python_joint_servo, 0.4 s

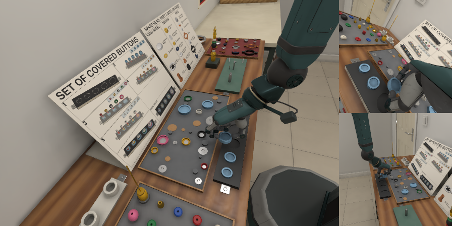R joints -42 46 130 -34 7, 385 321 44, -2 7 -100, 80 60 3, 21, tips 16 22 106, 17 71 108, 6 44 67. Torso joints 725. Camera 253 643 474, 55 -49 -68, -74 -67 -12
arm.servo_j([-0.739, 0.803, 2.261, -0.599, 0.114])
arm.gripper.move(0.021)
arm.move_thumb(0.016, 0.022, 0.106)
arm.move_index(0.017, 0.071, 0.108)
arm.move_middle(0.006, 0.044, 0.067)
torso.move(0.725)

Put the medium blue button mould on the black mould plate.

arm.servo_j([-0.721, 0.815, 2.337, -0.678, 0.113])
arm.gripper.move(0.017)
arm.move_thumb(0.016, 0.024, 0.105)
arm.move_index(0.017, 0.068, 0.107)
